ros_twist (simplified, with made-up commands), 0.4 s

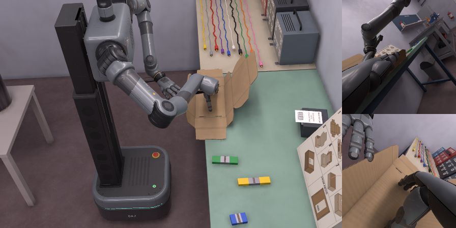R 479 -20 819, 11 2 -99, 2 100 3, 96, tips 18 -11 122, 29 107 123, 6 107 125, -18 107 121. L 291 28 777, 35 -45 -82, -51 65 -57, 28, tips 59 -103 74, 33 -142 97, 6 -153 101, -21 -139 102. Base. Camera 404 -1509 2181, -6 72 -69, 100 1 -7

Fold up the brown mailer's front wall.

right_twist: {linear: {x: -0.026, y: -0.032, z: 0.181}, angular: {x: 0.00, y: 0.01, z: -0.12}}
right_gripper: {position: 0.087}
right_thumb: {thumb_x: -0.009, thumb_y: 0.022, thumb_z: 0.001}
right_index: {index_x: -0.001, index_y: -0.012, index_z: 0.003}
right_middle: {middle_x: 0.000, middle_y: -0.016, middle_z: -0.002}
right_ring: {ring_x: 0.002, ring_y: -0.019, ring_z: 0.000}
left_twist: {linear: {x: -0.055, y: 0.157, z: -0.007}, angular: {x: 0.13, y: 0.07, z: -0.02}}
left_gripper: {position: 0.028}
left_thumb: {thumb_x: 0.000, thumb_y: 0.000, thumb_z: 0.000}
left_index: {index_x: 0.000, index_y: 0.000, index_z: 0.000}
left_middle: {middle_x: 0.000, middle_y: 0.000, middle_z: 0.000}
left_ring: {ring_x: -0.002, ring_y: -0.024, ring_z: -0.022}
cmd_vel: {linear: {x: 0.000, y: 0.000}, angular: {z: 0.000}}
